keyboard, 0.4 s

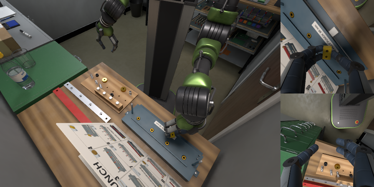R -179 501 681, 0 100 0, 96 0 -28, 42, tips 0 -30 146, 12 29 147, -12 29 146. L 139 527 184, -30 95 -1, 95 30 2, 15, tips 0 16 145, 12 -17 147, -12 -16 147. Base. Camera 604, 1 82 58, 100 -2 0

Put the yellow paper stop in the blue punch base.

R> x1 L> d42 s39 k3 e20 l11 x15
